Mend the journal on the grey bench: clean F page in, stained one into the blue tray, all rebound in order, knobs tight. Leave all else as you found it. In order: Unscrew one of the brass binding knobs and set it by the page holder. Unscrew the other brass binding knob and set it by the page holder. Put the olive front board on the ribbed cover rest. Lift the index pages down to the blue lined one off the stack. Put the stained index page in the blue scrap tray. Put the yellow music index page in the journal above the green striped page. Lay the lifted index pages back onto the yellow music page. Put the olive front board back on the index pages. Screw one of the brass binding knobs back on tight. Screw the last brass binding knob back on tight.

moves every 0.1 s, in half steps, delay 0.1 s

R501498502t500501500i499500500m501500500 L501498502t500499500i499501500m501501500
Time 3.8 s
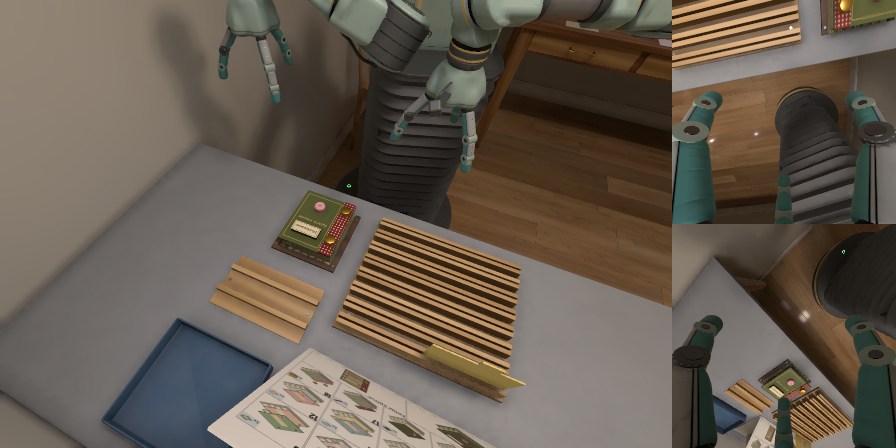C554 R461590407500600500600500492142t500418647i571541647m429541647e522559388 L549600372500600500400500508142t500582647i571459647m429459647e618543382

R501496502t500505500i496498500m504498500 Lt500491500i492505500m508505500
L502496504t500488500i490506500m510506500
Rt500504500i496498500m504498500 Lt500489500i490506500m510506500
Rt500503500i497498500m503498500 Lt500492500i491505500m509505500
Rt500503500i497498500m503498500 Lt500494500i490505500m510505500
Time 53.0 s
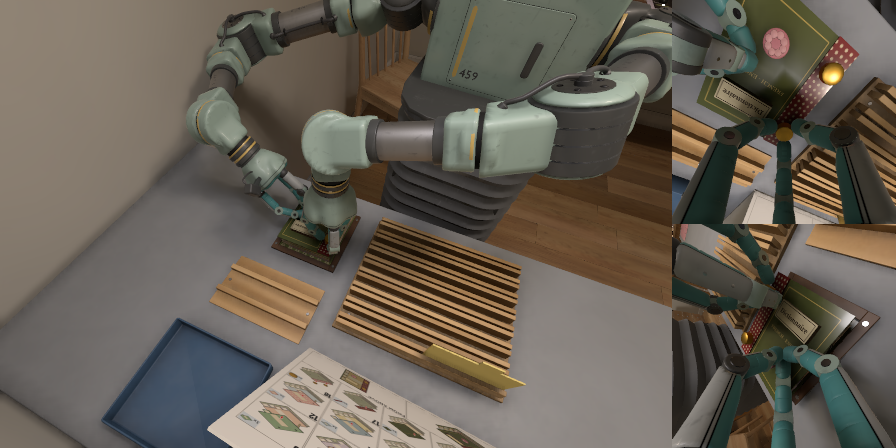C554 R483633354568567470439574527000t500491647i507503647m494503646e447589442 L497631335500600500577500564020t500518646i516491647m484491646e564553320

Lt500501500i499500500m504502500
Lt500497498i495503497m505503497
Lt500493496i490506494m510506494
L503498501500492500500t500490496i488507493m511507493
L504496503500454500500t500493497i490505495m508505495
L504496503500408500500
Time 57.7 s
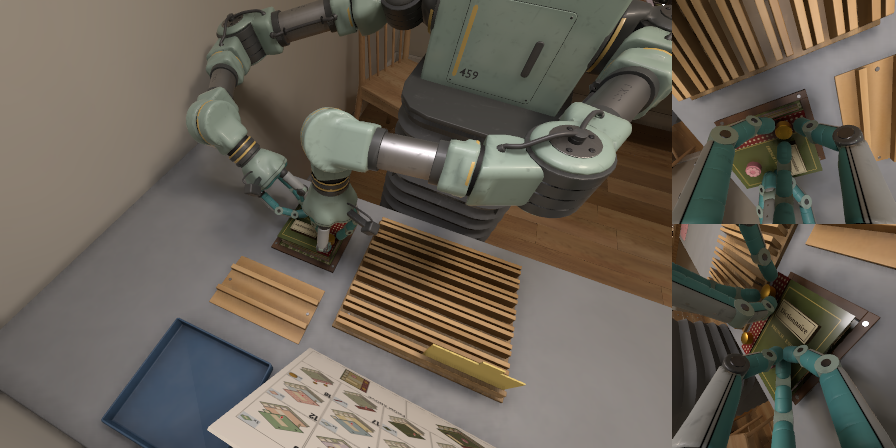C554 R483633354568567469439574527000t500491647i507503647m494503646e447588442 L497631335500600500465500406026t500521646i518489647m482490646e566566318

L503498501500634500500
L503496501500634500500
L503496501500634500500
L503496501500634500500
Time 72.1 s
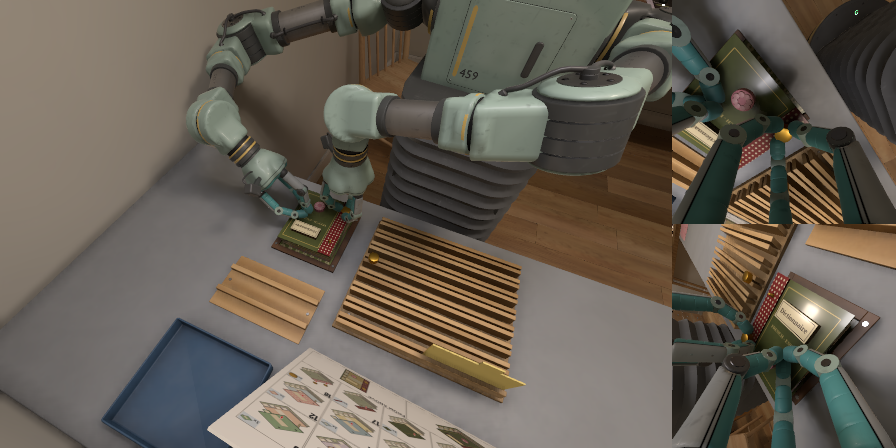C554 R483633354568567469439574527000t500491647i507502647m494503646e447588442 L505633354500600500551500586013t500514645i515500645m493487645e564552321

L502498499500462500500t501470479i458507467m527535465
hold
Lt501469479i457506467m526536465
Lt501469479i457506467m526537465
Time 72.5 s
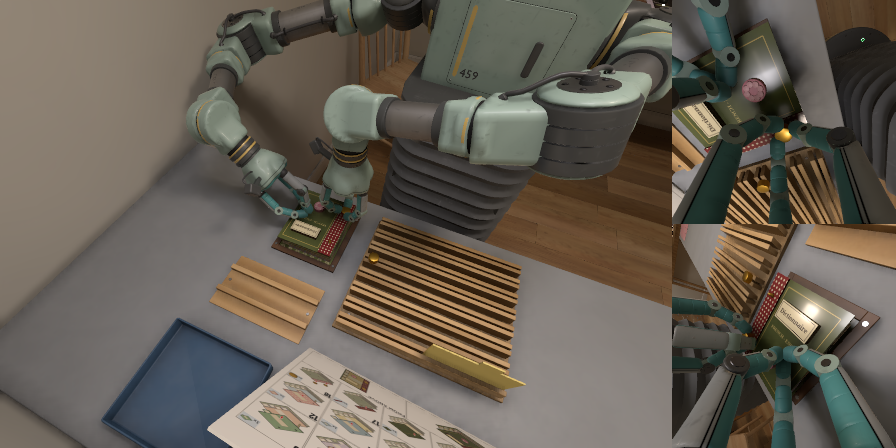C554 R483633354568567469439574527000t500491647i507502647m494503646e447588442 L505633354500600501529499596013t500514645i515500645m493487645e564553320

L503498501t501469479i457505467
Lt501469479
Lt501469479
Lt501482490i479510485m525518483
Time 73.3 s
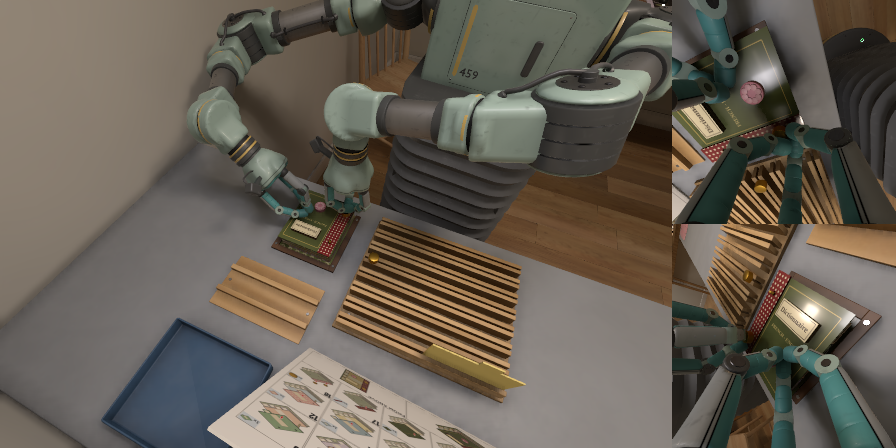C554 R483633354567567469439574527000t500491647i507503647m494503646e447588442 L506633355501600501528499596008t500511644i491496634m488509641e564553320

Lt500502500i519492510m498493501
Li521492511m500496501
Li524491512
Lt500501500i527489512
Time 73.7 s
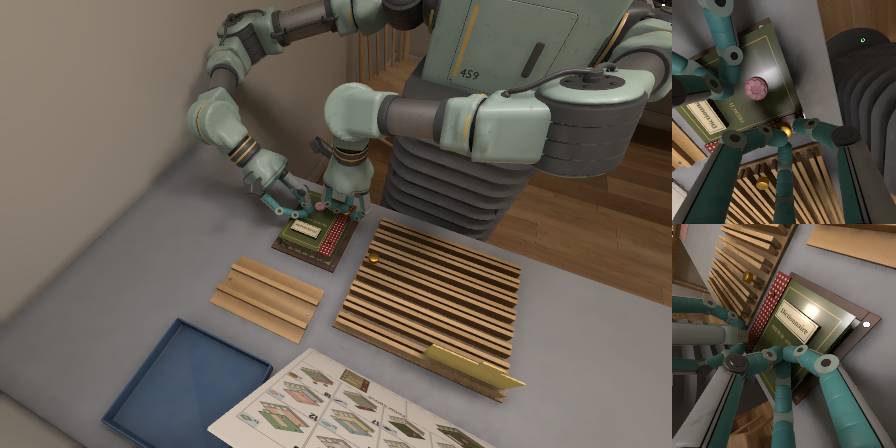C554 R484633354568567470439574527000t500491647i507503647m494503646e447588442 L506632353500600500528499596013t500520646i501496637m482491646e564552320

Lt500501500i530488513
L501506502501516502500t500501500i533486513m499500500
L501502502500546500500t500501500i534486512
L501502502500576500500i536485512
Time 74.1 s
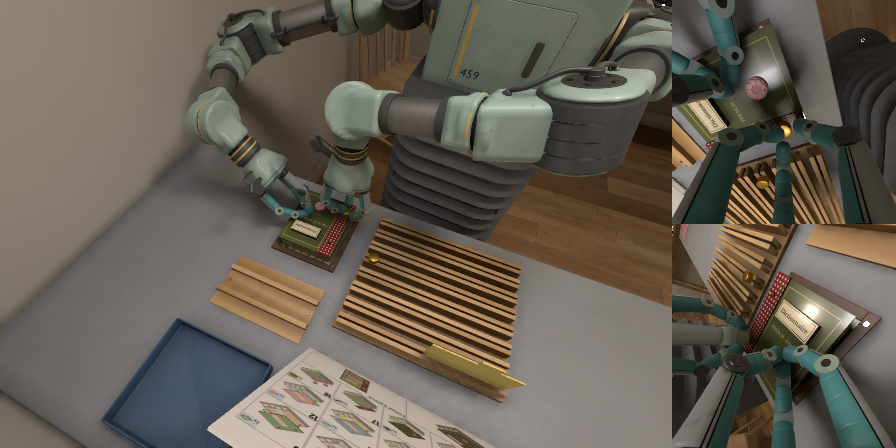C554 R484633354567567469439574527000t500491647i507503647m494503646e447588442 L506631353500600500529500596017t500520646i507495640m482489647e564552320

L498504501500594500500i536484511
Ri495498498 L498506501500598500500i534484509
L501498502500598500500i495501499
L505496504500584500500i489506497
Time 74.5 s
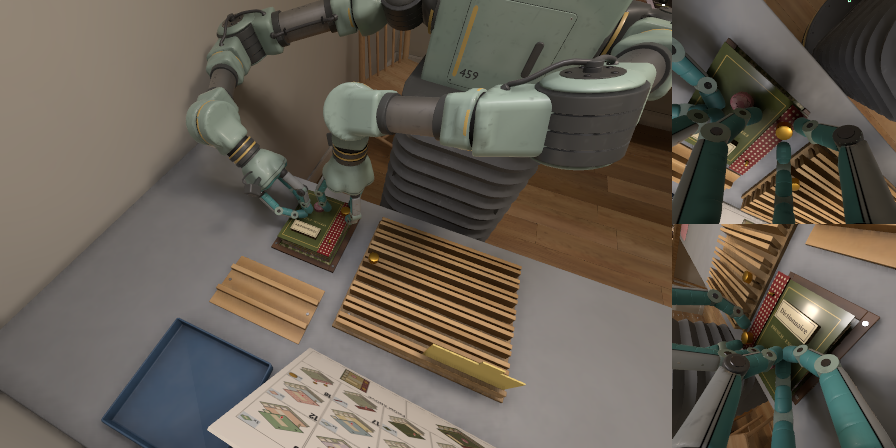C554 R483633354568567470439574527000t500491647i507502647m494502646e447588442 L505632353500600500566500575038t500521646i535483651m481489647e564550321

L503496505500552500500i485507496
L504496503500522500500i488505497
hold
Li497501499
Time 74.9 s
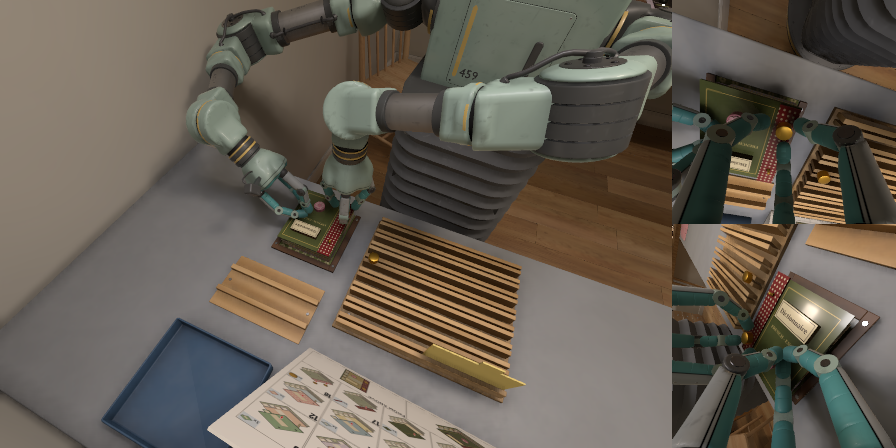C554 R483633354568567469439574527000t500491647i507502647m493503646e447588442 L505631354500600500592500539030t500521646i522488648m481489647e563548321

Lt500501500
L503500501
L503504501
L503506501t500496501i495503500m504503500
hold
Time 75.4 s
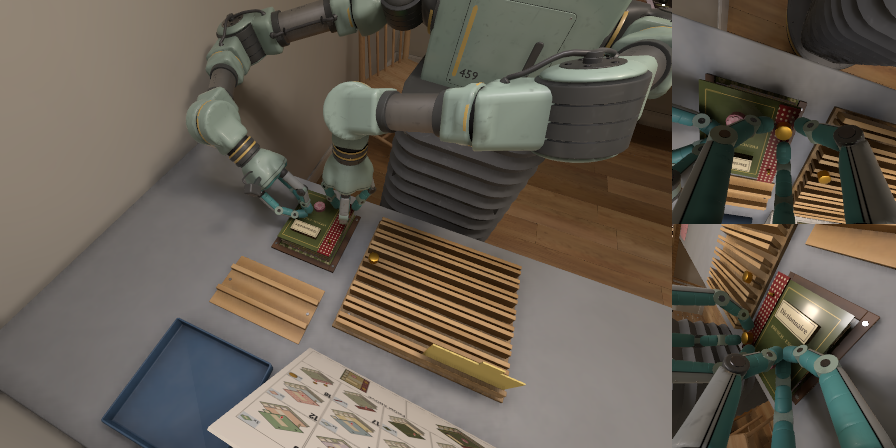C554 R483633354568567469439574527000t500491647i507502647m493503646e447588442 L505631353500600500592500539028t500522646i519489647m481489647e563548321

Lt500496500i495503500m504503500
Lt500494500i495503500m505503500
Lt500494500i499500500m505503500
Lt500499500i497501499m501501500
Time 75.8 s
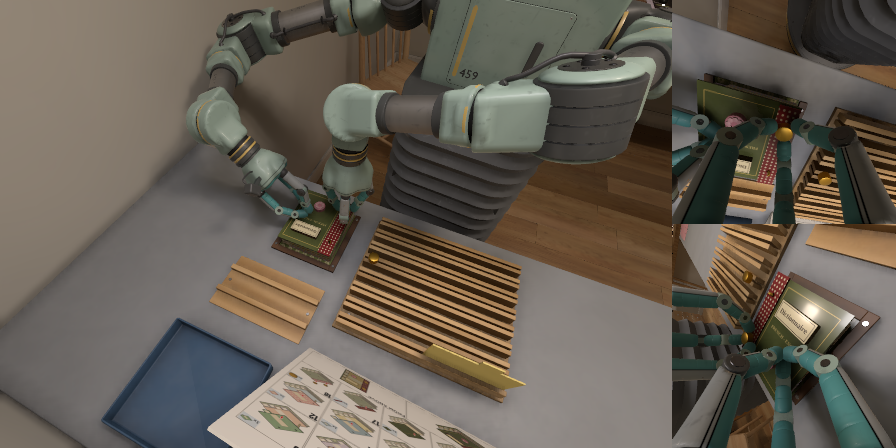C554 R483633354568567469439574527000t500491647i506502647m493503646e447588442 L505632353500600500592500539019t500518647i515492647m485491647e563549321

Lt500496497i492504496m506504496
Rt500503498 Lt500492495i487508493m511507493
Lt500489494i484509491m514508491
hold
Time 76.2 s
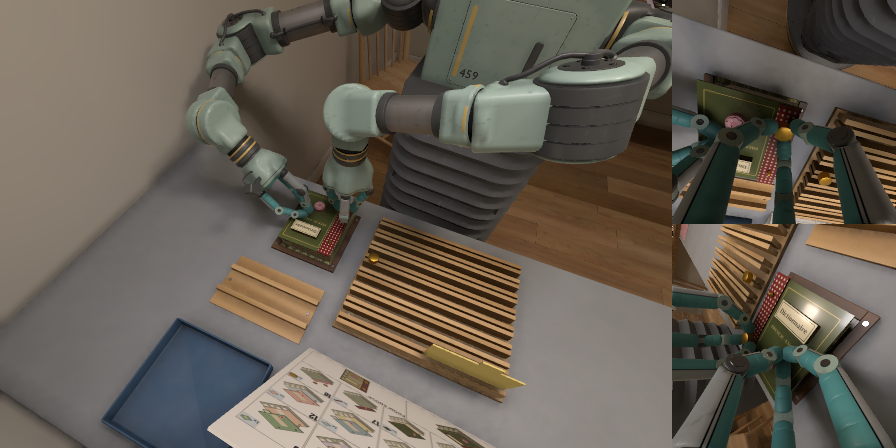C554 R483633354568567470439574527000t500491647i506502647m493503646e447588442 L505632353500600500592500539016t500516647i514492647m486492646e563549321

L503498501501490502500i486508492m513507493
L503498501501468502500
L503498501500456500500
hold
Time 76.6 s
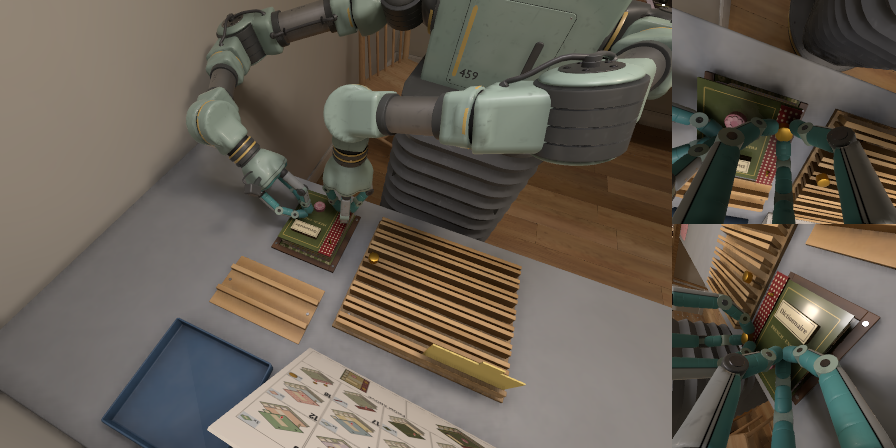C554 R483633354568567470439574527000t500491646i506502647m493502646e447588442 L505632353500600501591500541015t500516646i514492647m487492646e564549321

hold
hold
hold
Lt500487494i482510489m515510491
L503500501500496500500t500479488i472516479m525516481
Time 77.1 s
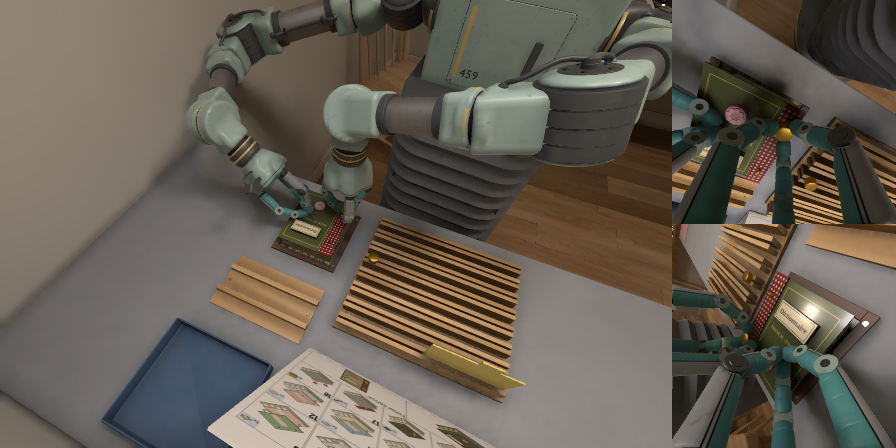C554 R483633354568567469439574527000t500491646i506502647m493502646e447588442 L505632353500600500582500557015t500516646i514492647m487492646e563549321

L503500501500480500500t500473483i466519471m532520473
L503500501500460500500t500473482i466520471
L503498501499448503500t500473483e500518496
L503498501499444503500
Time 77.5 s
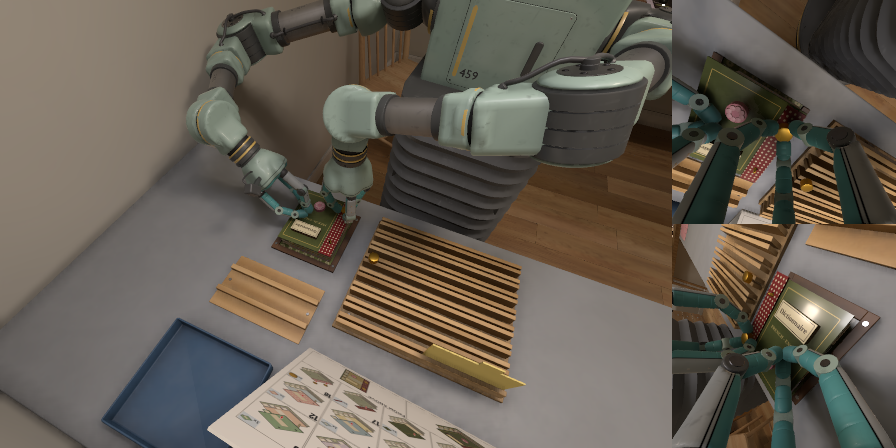C554 R483633354568567469439574527000t500491646i506502647m493502646e447588442 L505633353501600500579499562014t500515646i513492646m488493645e563550321

L501498502500444500500
L501498502500446500500
L501498502500460500500i464517471m530521474
hold
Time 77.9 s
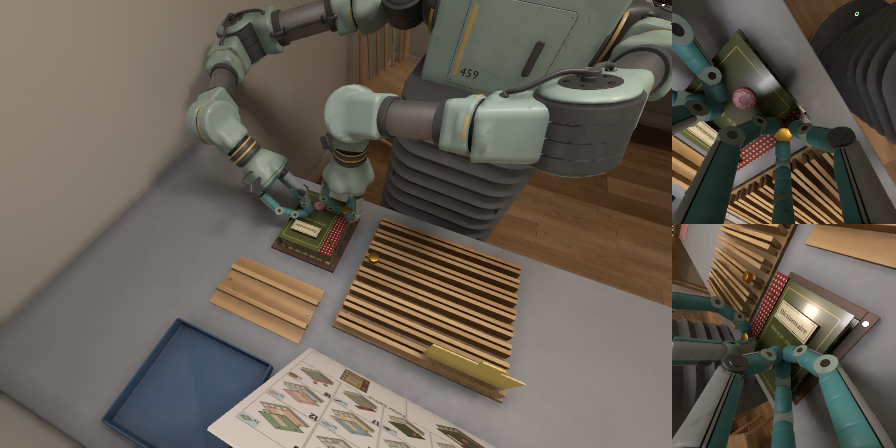C554 R483633354568567470439574527000t500491646i506502647m493502646e447588442 L505633353500600501551499586014t500515646i515495646m488492645e564552320

Li463514470
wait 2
Lt500486493i479508488m517512489
Lt500501500i500501500m501500500
Lt500502500i501499500m499499500
Lt500503500i503499500m498499500
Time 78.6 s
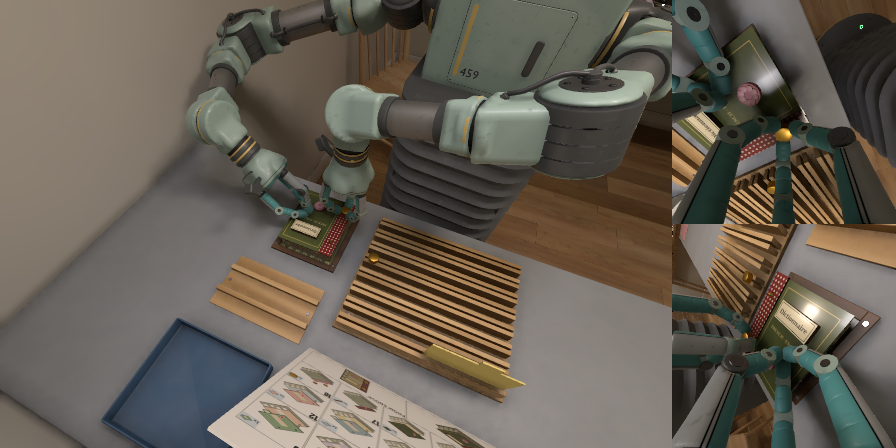C554 R483633354568567469439574527000t500491646i506502647m493502646e447588442 L505632354499600501542500591015t500515646i516496646m487492646e564552320

L503500501t500502500i503498500m498498500
Lm498499500
Lt500502500
Lm499499500
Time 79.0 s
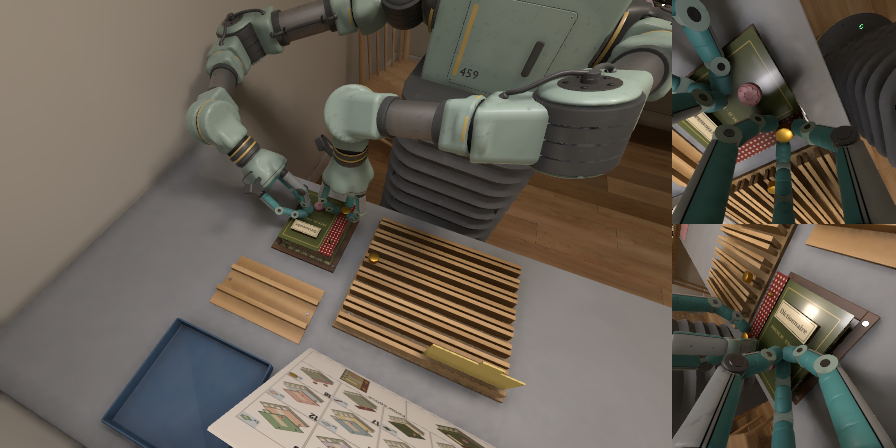C554 R483633354568567469439574527000t500491646i506502647m493502646e447588442 L505633354500600500542500591021t500518646i519494647m485490646e564552320

L503496501500522500500t500503500m498499500
L503492501500562500500
L503490501500598500500
L503490501500616500500i501498500m498499501
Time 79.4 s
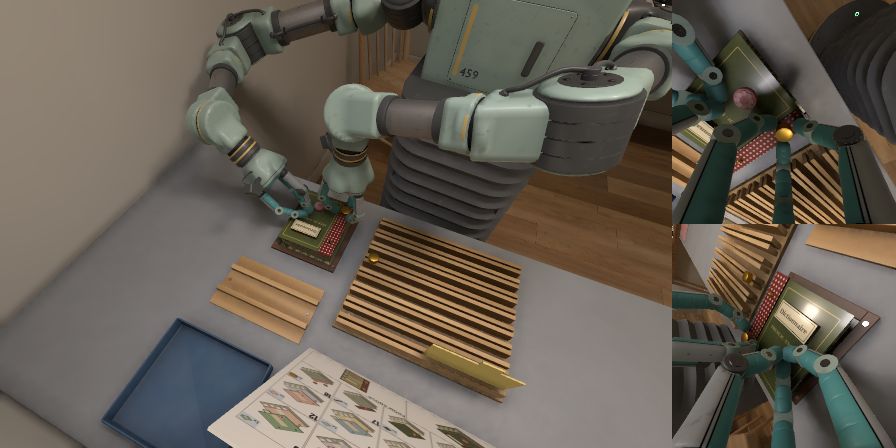C554 R483633354568567470439574527000t500491646i506502647m493502646e447588442 L505632353500600501554500584024t500521646i519494647m484490646e564552320

L503494501498596501500t500500501i500497500
L503498501498558501500i500496500
L503502501t500497501i494500500m503503501
Lt500495500
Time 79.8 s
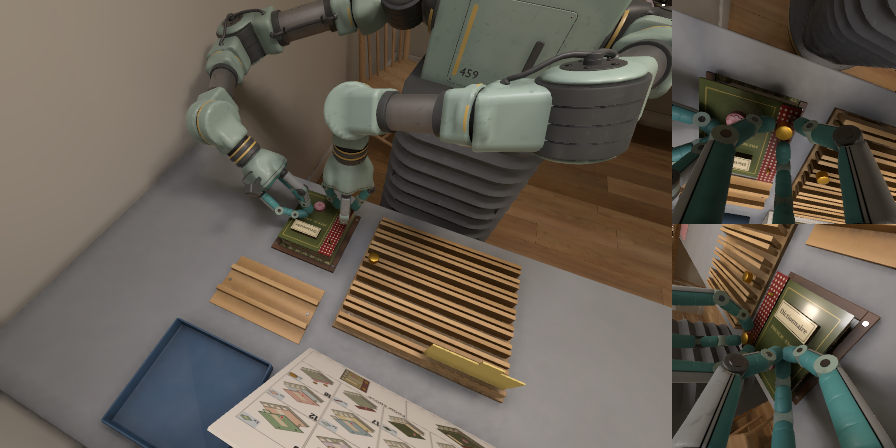C554 R483633354568567469439574527000t500491646i506502647m493502646e447588442 L505632353500600500591500541027t500521646i519491647m482489646e563548321

Lt500495500m504503500
Lt500495500i495503500m505503500
Lt500500499i499500500m505503500
Lt500498499i497501499m502501499
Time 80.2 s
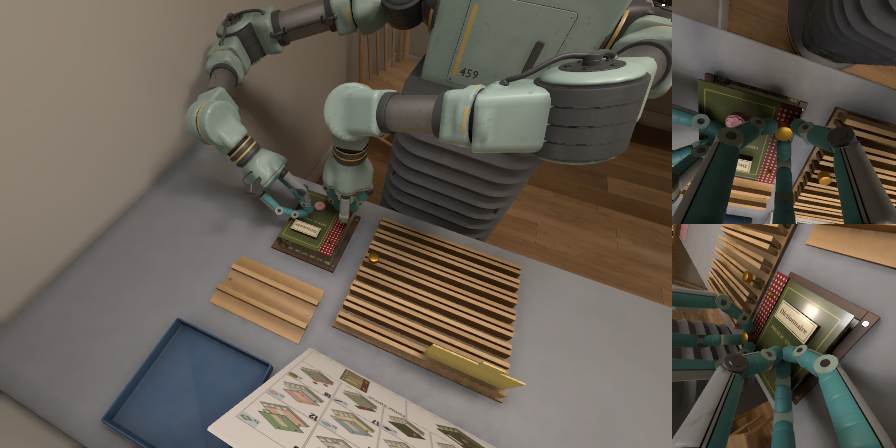C554 R483633354568567469439574527000t500491646i506502647m493502646e447588442 L505632353500600500592500539018t500517647i515492648m485492648e563549321

Lt500494497i492504495m507504495
Lt500490496i487507493m511506493
L503496501500476500500i489506494m510506494
L503496501500430500500t500492497i490506495
L503496501500388500500
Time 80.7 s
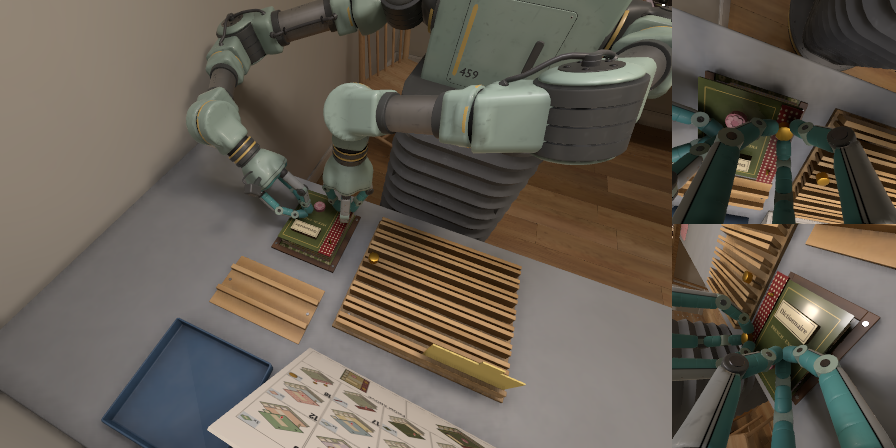C554 R483633354568567469439574527000t500491646i506502647m493502646e447588442 L505632353500600500589500546016t500516646i514492647m487492646e563549321

L503496501501368502500
Ri496499498 L503496501501362502500t500491496i489506494e502524495
L503496501500362500500i488507494m511508494
L503496501500360500500t500489495i487508493m512508493
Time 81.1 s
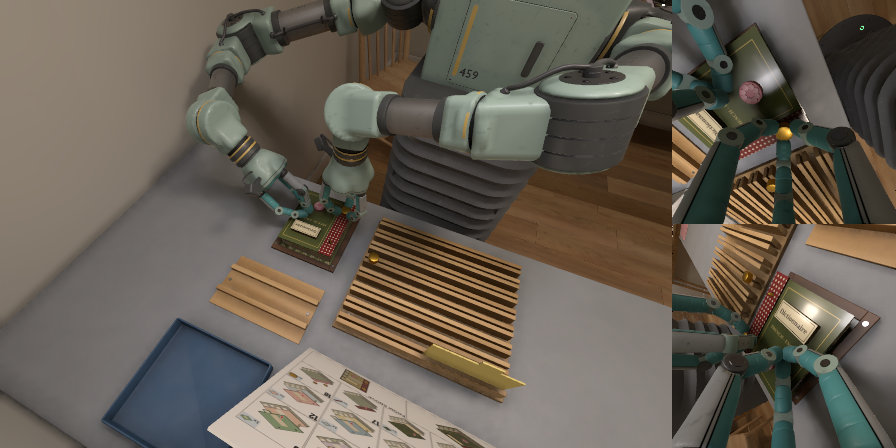C554 R483633354568567470439574527000t500491646i506502647m493502646e447588442 L505632353500600500541500591016t500516647i514492647m487492646e564551320

L503496501500360500500i486508492m513509492
L503496501500360500500e502528495
L503496501500360500500
Rt500504499 L503496501500360500500
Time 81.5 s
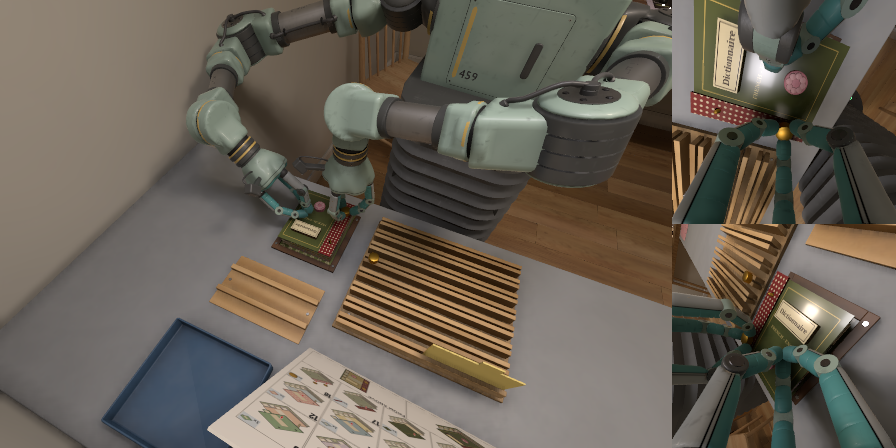C554 R483633354568567470439574527000t500491646i507502647m493502646e447589442 L505632353500600500458500591015t500516647i513493647m487492646e564555319

L501496502500362500500
L501496502500362500500
Rt500504498e501502497 L501496502500362500500e501534497
L503496501500360500500
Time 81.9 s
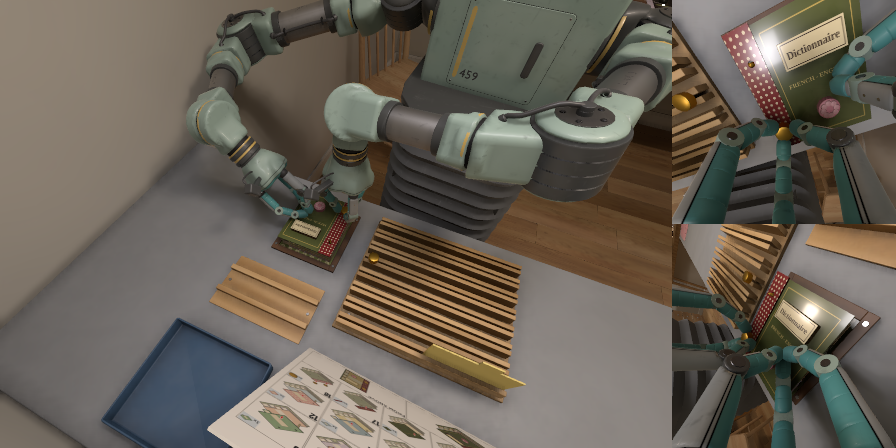C554 R483633354568567469439574527000t500491647i507502647m494503646e447588442 L505632353500600501402500519015t500516647i513492647m487492646e565559318

L503496501500360500500
L503496501500360500500
L503496501500362500500
L503496501500362500500
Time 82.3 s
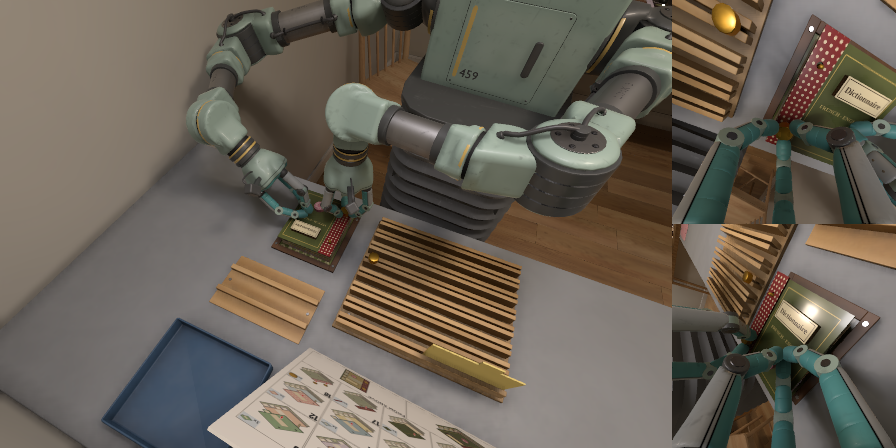C554 R483633354568567469439574527000t500491647i507502647m494503646e447588442 L505632353500600501421500438015t500516647i513492647m487492646e566565318

L503496501499360498500e500538504
L503496501499360498500
L503498501499360498500
L503496501500362500500
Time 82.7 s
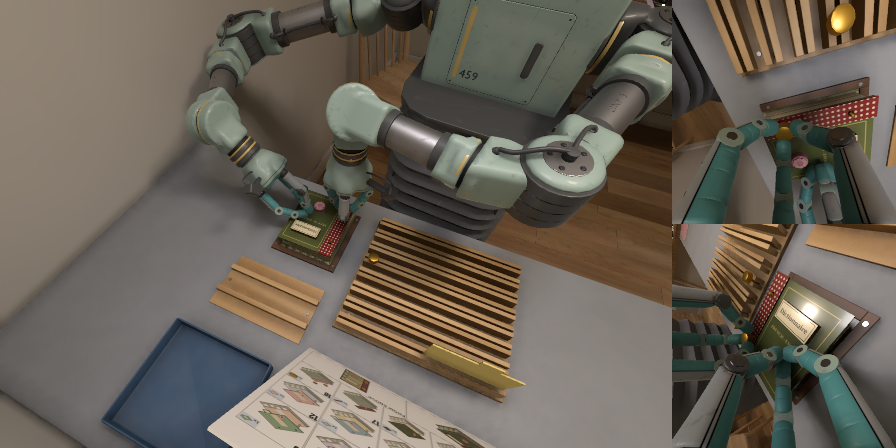C554 R483633354568567469439574527000t500491647i507502647m494503646e447589442 L505632353500600500494500400015t500516647i513493647m487492646e566572318

L503496501500362500500e499546512
L503496501500362500500m512510493
L503496501500360500500
L503496501500386500500
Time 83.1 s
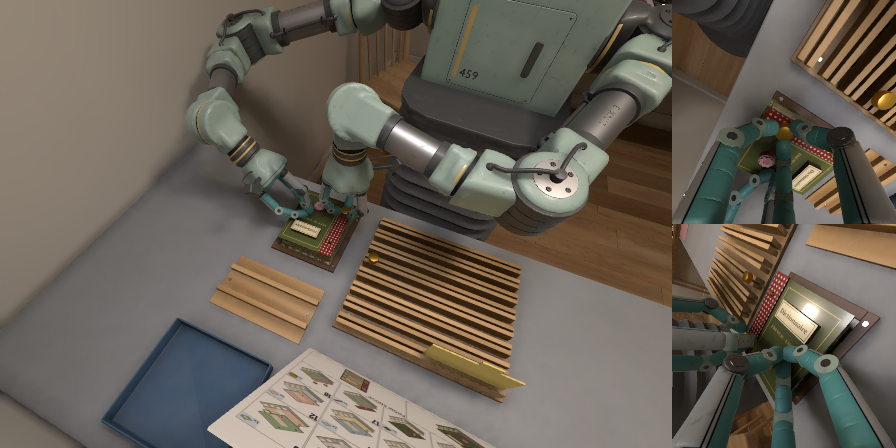C554 R483633354568567469439574527000t500491647i507502647m494503646e447588442 L505632353500600500563500422015t500516647i513493647m487492646e567579319

L503496501500432500500
L503496501500474500500t500490496i489507494m510508494
Lt500492496i491506495m508507495
hold
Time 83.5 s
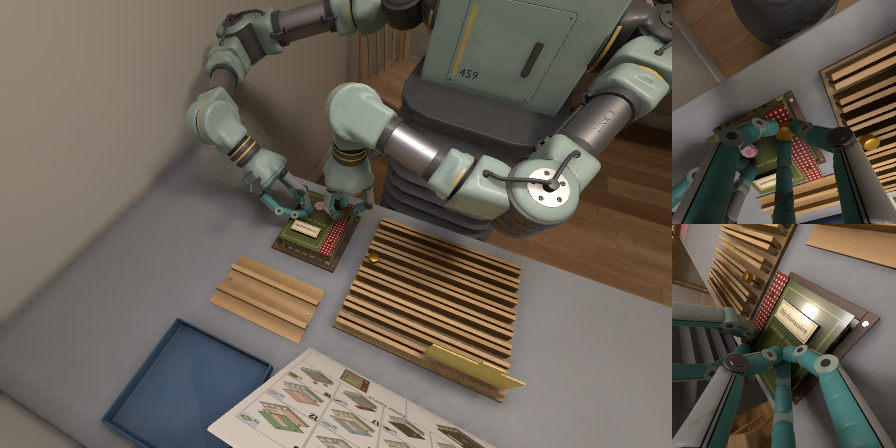C554 R483633354568567469439574527000t500491647i507502647m494503646e447588442 L505632353500600500593500464015t500516647i513492647m486492646e567583320

hold
L503496501500548500500t500496498i495503498m505503498e497476495
L503494501500594500500t500500501i499500500m501500500
L503494501500630500500t500501500i502499500m499499500
L503494501500636500500t500502500i503499500m498498500
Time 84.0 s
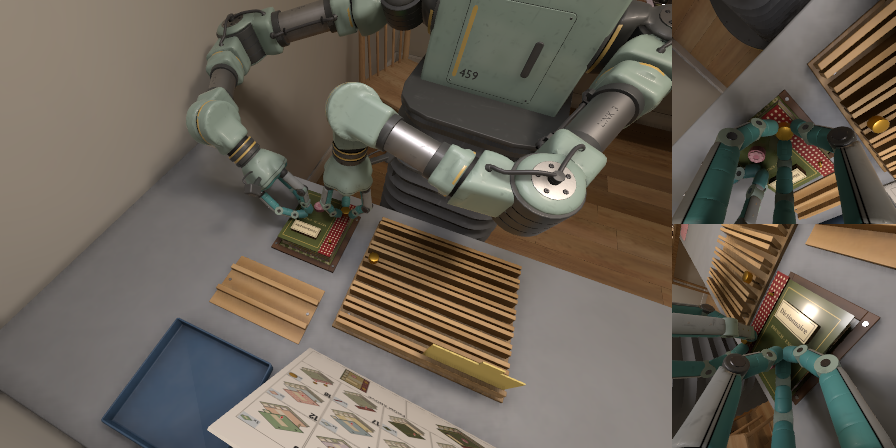C554 R483633354568567469439574527000t500491647i507502647m494503646e447588442 L505632353500600500576500435018t500518647i514491647m485492647e566580320

L503494501500638500500t500503499i504499499m497498499
L503496501501640502500t500504499i505498499m496497499
L503496501501640502500i503498500m497498500
L504498500501638502500
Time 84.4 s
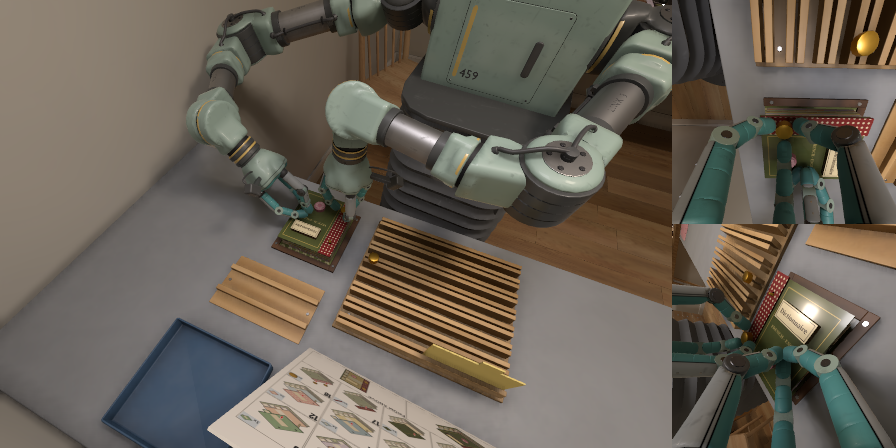C554 R483633354568567469439574527000t500491647i507502647m494503646e447588442 L505631353500600500512500401024t500520647i517490646m483491646e566572318

L503496501500636500500
L503498501500634500500e498478501
L503496501500634500500
L503498501500636500500
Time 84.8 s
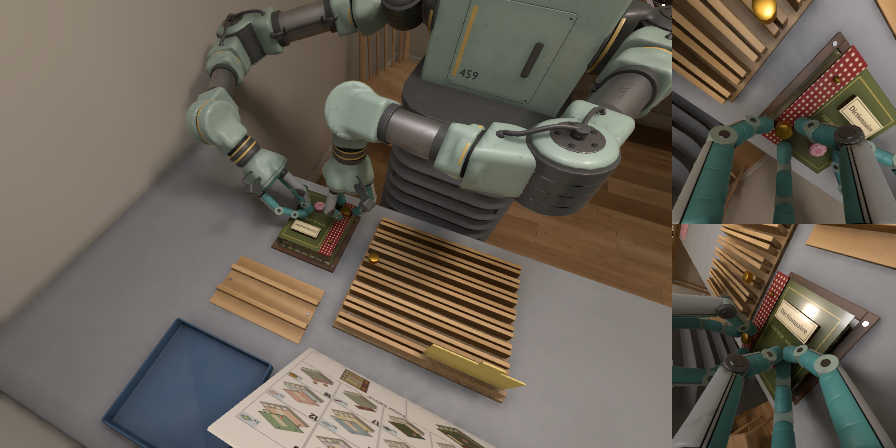C554 R483633354568567469439574527000t500491647i507502647m494503646e447588442 L505631353500600500434500425028t500522646i519489647m481489647e566565318

L503496501499638503500
L503498501499640503500
L503496501501640502500
L503498501500640500500
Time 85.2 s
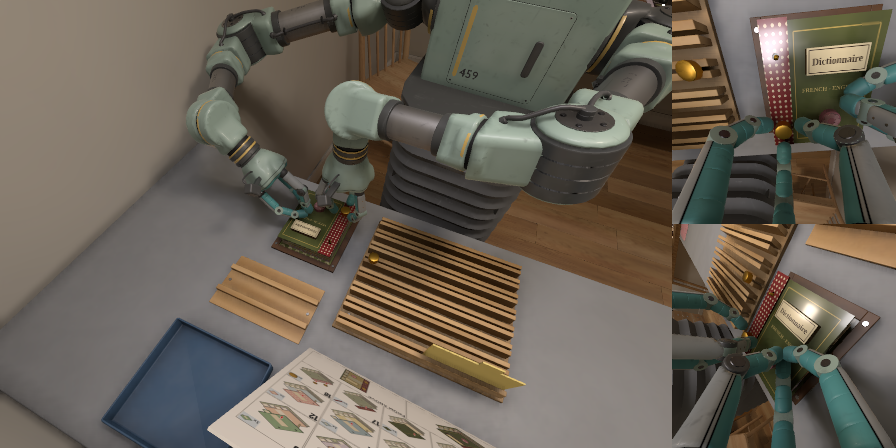C554 R483633354568567469439574527000t500491647i507502647m494503646e447588442 L505631353500600500400500509028t500522646i519489647m481489647e565560318

L503496501500638500500e493478508
L503498501498638501500
L503498501500638500500
L503496501500640500500
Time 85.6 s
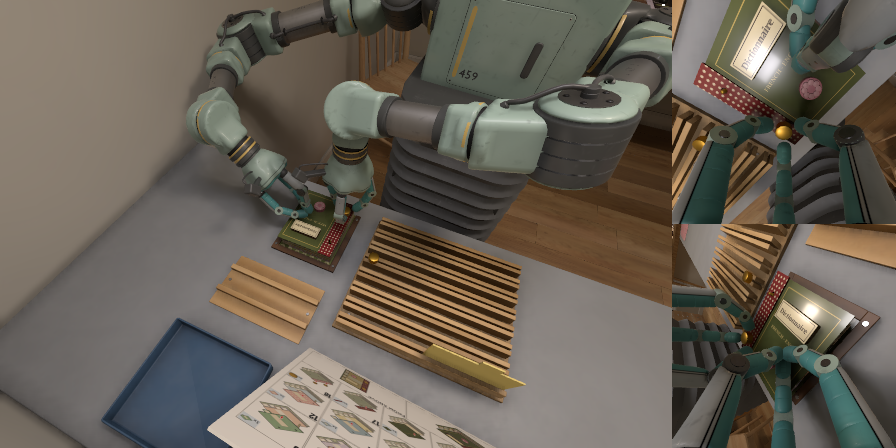C554 R483633354568567469439574527000t500491647i507502647m494503646e447589442 L505631353500600500432500574028t500522646i519489647m481489647e565555319

L503496501500640500500
L503496501501640502500
L503498501501638502500
Rt500503498 L503498501500638500500e497494504
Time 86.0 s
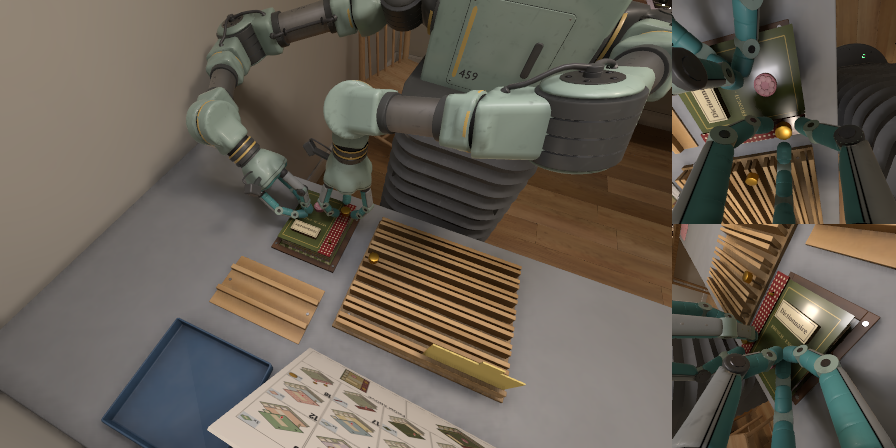C554 R483633354568567469439574527000t500491647i507502647m494503646e447589442 L505631354500600500522500598028t500522646i519489647m481489647e564551320

L503498501500638500500
L503498501500634500500
L503500501500596500500
L503502501500552500500t500497500i497502500m503502500
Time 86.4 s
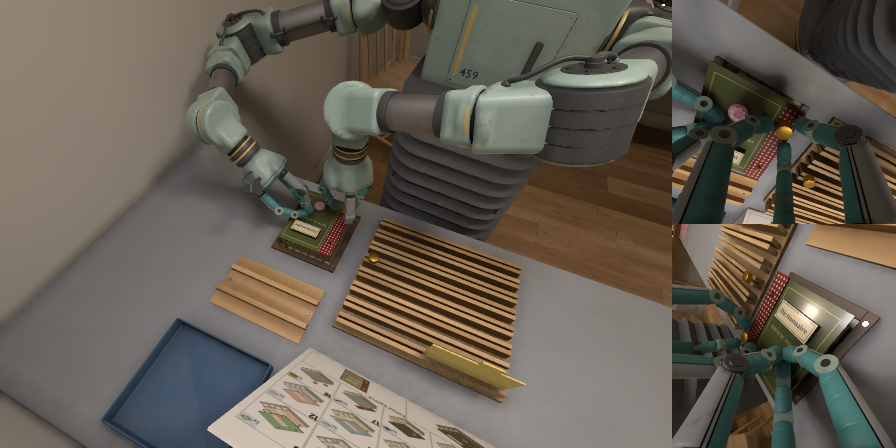C554 R483633354568567469439574527000t500491646i507502647m494503646e447588442 L505631353500600500586500550028t500522646i519489647m481489647e564549321

Lt500496500i495503500m505502500
Lt500496500m505502500
Lt500496501i495503500m505503500
Lt500496501i495503500m505503500
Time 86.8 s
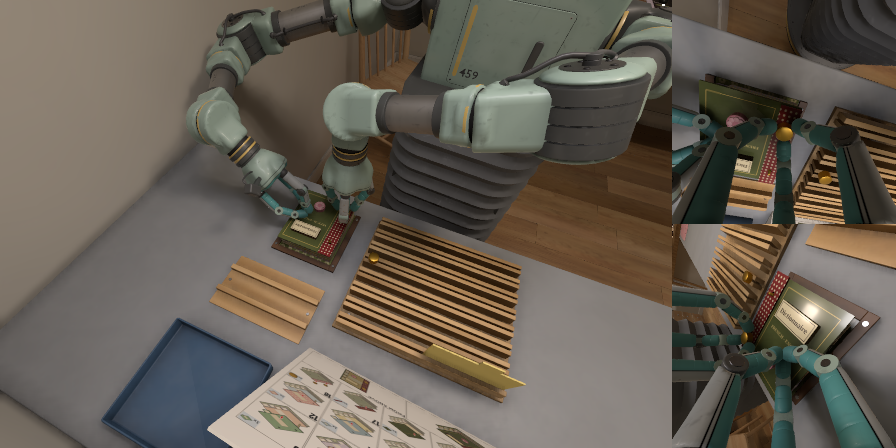C554 R483633354568567470439574527000t500491646i507502647m494503646e447588442 L505632353500600500592500538020t500519646i515491647m485491647e563549321

Lt500495500i497502500m500501500
Lt500497498i495503497m505503497
Lt500493496i490506494m511506494
L503498501500494500500i489506493m512507493
L503498501500458500500i490506494m511506494
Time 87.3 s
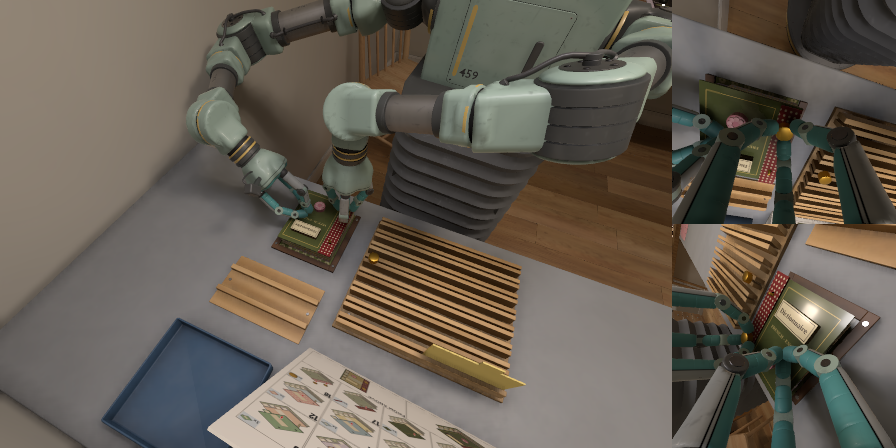C554 R483633354568567469439574527000t500491646i507502647m494503646e447588442 L505632353500600501592500538016t500516647i513492647m486492647e563549321

L503498501500412500500
L504498500500376500500i490505495
L504496500500364500500i490504495
L504496503500360500500t500492496i488505494m511508494
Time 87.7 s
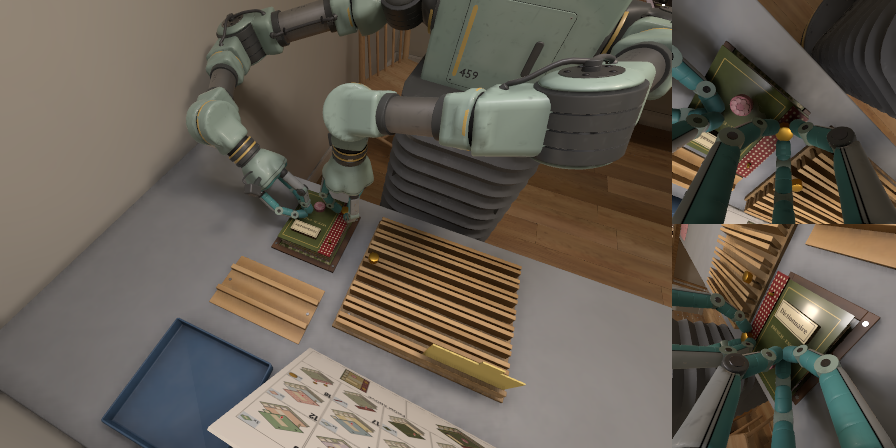C554 R483633354568567470439574527000t500491646i507502647m494503646e447588442 L505632353500600501561499580016t500516647i514493647m487491647e564550321

L504496503500360500500t500491495i487506493m512509493e502524495
Rt500504499 L503496501500360500500t500490495i485507492m513510492
L503498501500362500500
L503496501500360500500
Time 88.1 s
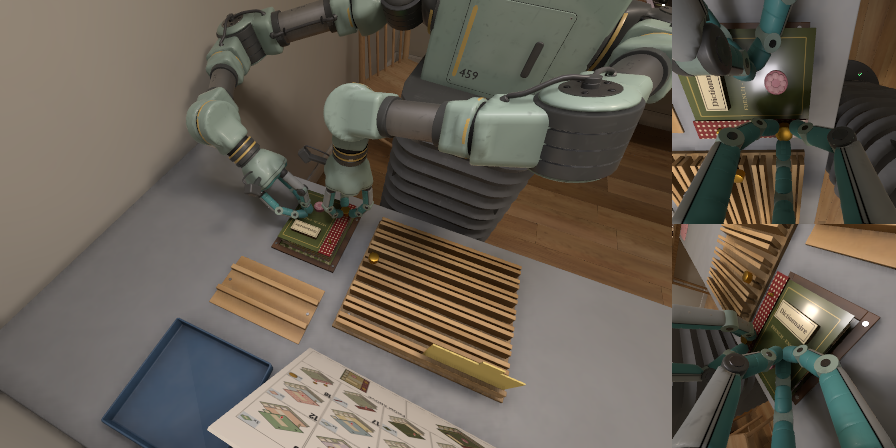C554 R483633354568567470439574527000t500491647i507502647m494503646e447588442 L505632353500600501480499598015t500516646i513493647m487492646e564553320

Rt500504498 L503496501500360500500i486506492
L503496501500360500500e499526498
L503496501499362498500
L503498501499362498500
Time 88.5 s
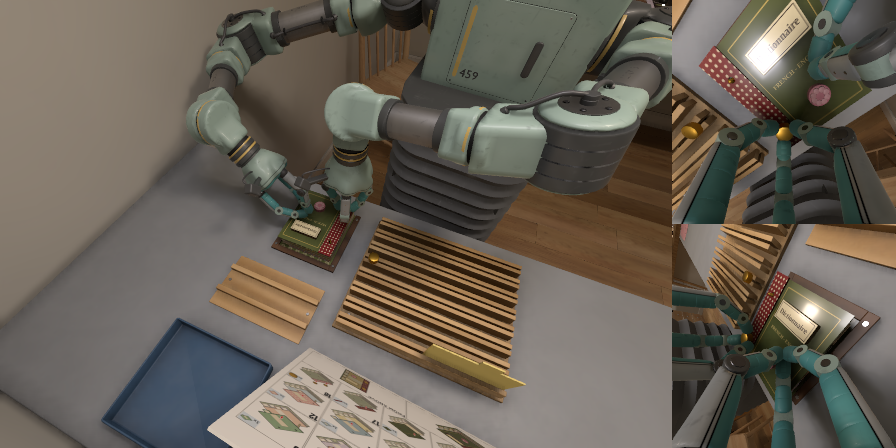C554 R483633354568567469439574527000t500491647i507502647m494503646e447588442 L505632353500600501413499550015t500516646i513492646m486492647e565557319

L503496501500360500500e499532498
L503496501500360500500
L503496501500360500500
L501496502500362500500
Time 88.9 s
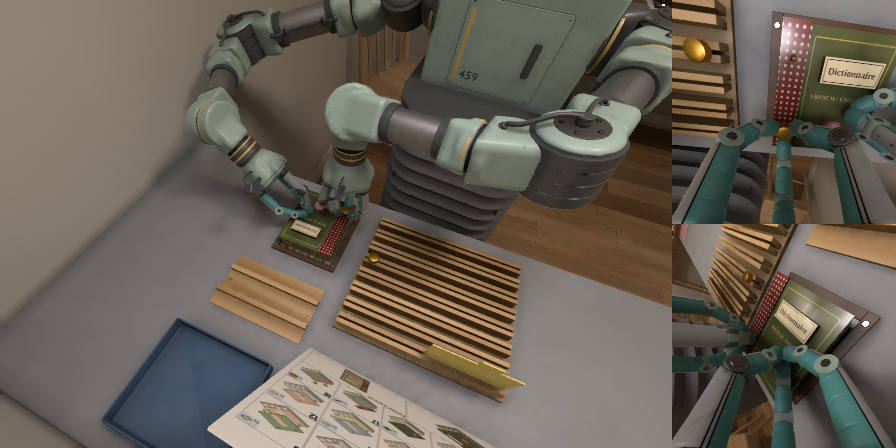C554 R483633354568567470439574527000t500491647i507502647m494503646e447589442 L505632353500600501405500468015t500516646i513492646m486492647e566562318

L501498502500362500500e501538502
L501496502500362500500
L503496501500360500500
L503498501499360498500
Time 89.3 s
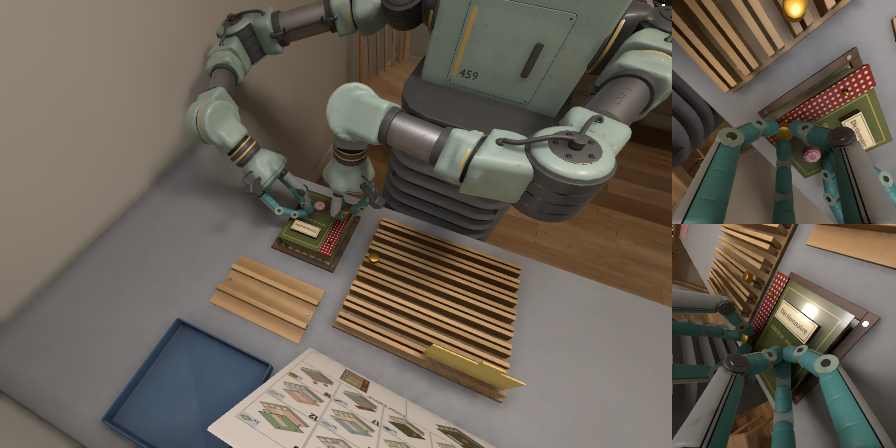C554 R483633354568567469439574527000t500491647i507503647m494503646e447588442 L505632353500600501461501408015t500516646i513492646m487492646e566568318

L503498501499360498500e501540506
L503496501500362500500
L503496501500362500500
L502496499500362500500
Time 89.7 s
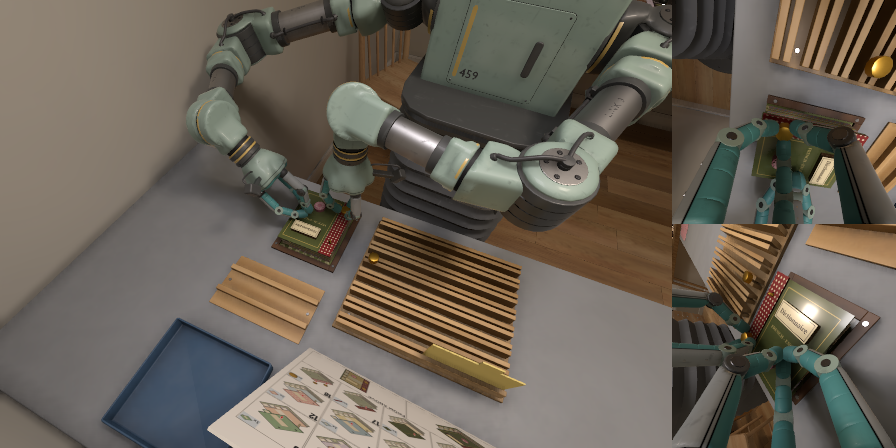C554 R483633354568567469439574527000t500491647i507502647m494503646e447588442 L505632354500600500543500410015t500516646i513492646m486492646e566575318

L502496499500366500500
L503496501500402500500
L503498501500448500500
Lt500492496i488505494m512507493
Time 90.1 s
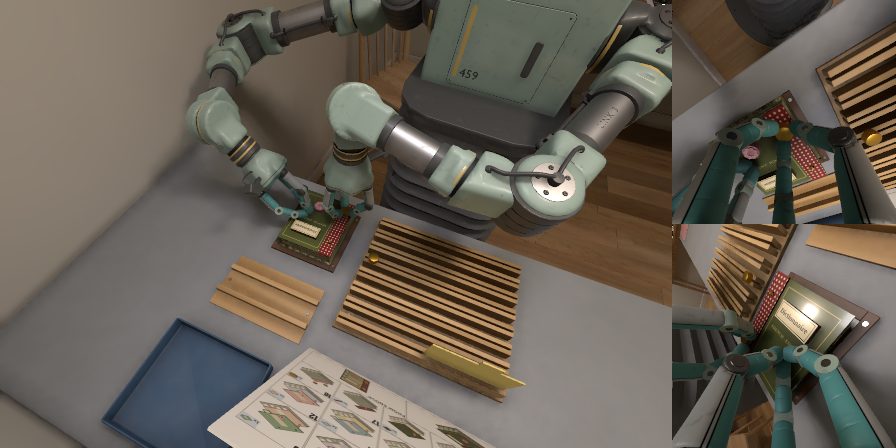C554 R483633354568567469439574527000t500491647i507502647m494503646e447588442 L505632353500600500592500461015t500516646i513492646m486492646e567581320

Lt500494497i490504495m510506494
hold
L503496501500506500500t500495498i492503496m508505496
L503496501500544500500t500498499i497501499m503502499e498496501
L503494501500588500500t500501500i501500500m499500500
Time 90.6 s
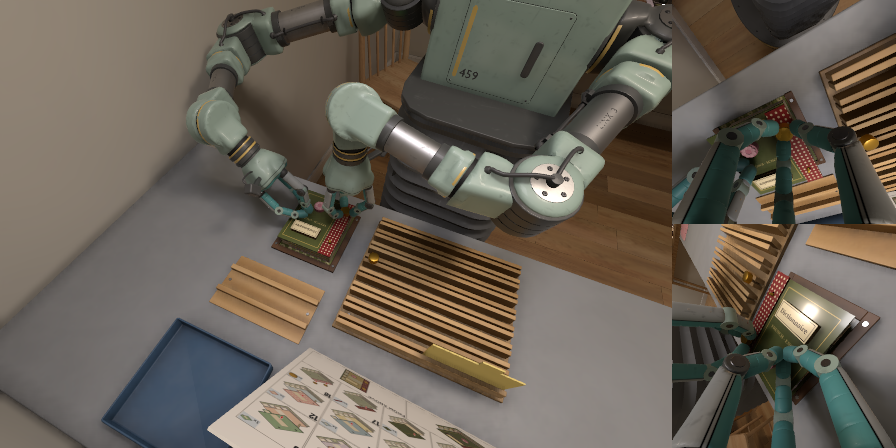C554 R483633354568567469439574527000t500491647i507502647m494503646e447588442 L505632353500600500593500463016t500516646i513492646m486492646e567581320

L503494501501624502500t500502500i502499500m499499500
L503494501501636502500t500503500i503499500m498498500
L503494501501638502500t500503500i503499500m498498500
L503496501498638501500m498498500
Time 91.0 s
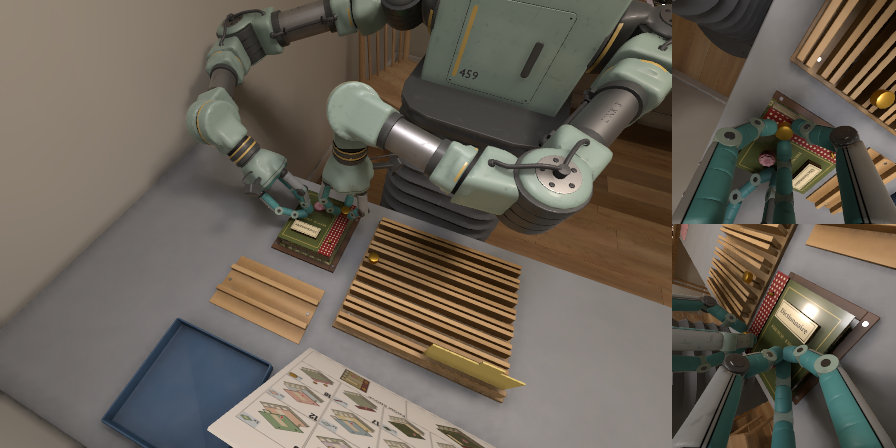C554 R483633354568567469439574527000t500491647i507502647m494503646e447588442 L505631353500600501562500422020t500518646i515491647m484491647e567577319

L503496501498640501500i503499500m497498500
L503498501500640500500t500501500m498499500
L503496501500640500500i502499500
L503498501500638500500t500501500e495474503
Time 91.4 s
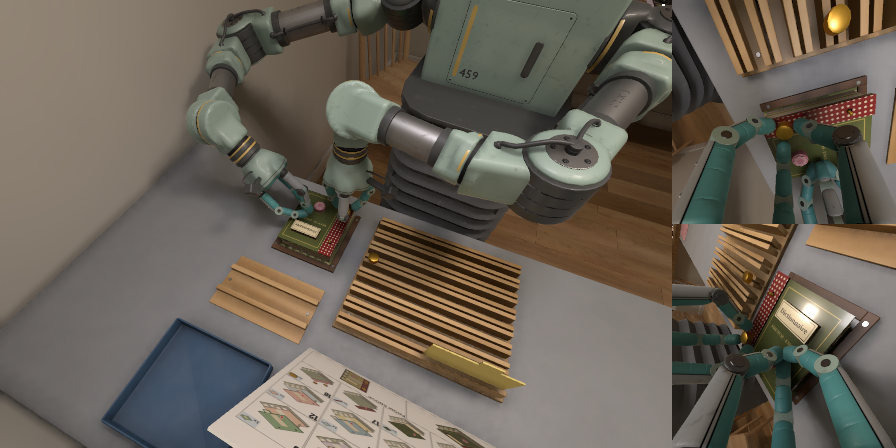C554 R483633354568567469439574527000t500491647i507502647m494503646e447588442 L505631353500600500472500404026t500521646i518490647m482489647e566569318

L503496501501638502500
L503498501500638500500
L502496499501638502500
Ri496499498 L503498501500640500500
